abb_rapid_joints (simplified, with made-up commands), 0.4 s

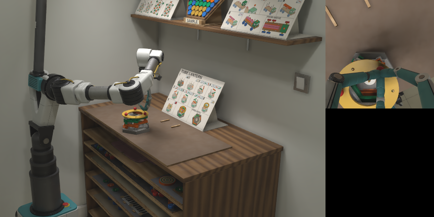R joints 112 68 -85 104 -81 106 11, 480 -319 141, 0 0 -100, -90 -44 0, 0, tips 0 -3 200, 5 4 199, -4 4 201. Torso joints 244. Base. Camera -819 -2055 863, 60 73 -32, 77 -63 0
MoveAbsJ [111.8,68.4,-85.4,104.4,-80.9,105.7,11.1], v10, fine, tool0;
g_MoveTo 0.0;
Set_thumb [0.0,-3.3,199.8];
Set_index [5.4,3.7,199.3];
Set_middle [-4.0,4.1,200.6];
Set_torso [243.7];
Set_base [0.0,0.0,0.0];

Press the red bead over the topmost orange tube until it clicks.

MoveAbsJ [111.6,66.2,-85.2,105.1,-80.4,105.3,14.0], v30, fine, tool0;
g_MoveTo 1.9;
Set_thumb [0.0,4.4,196.5];
Set_index [-2.8,-1.9,195.7];
Set_middle [6.3,-3.5,195.4];
